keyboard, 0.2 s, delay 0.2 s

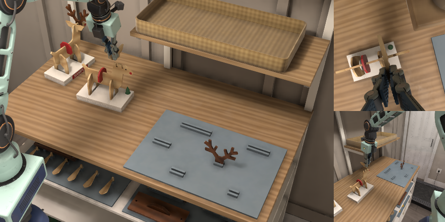R -189 1010 1440, 11 97 21, 90 -1 -43, 5. Base. Camera 2085, 0 67 75, 100 0 0

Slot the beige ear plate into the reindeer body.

> f1 w1 x5
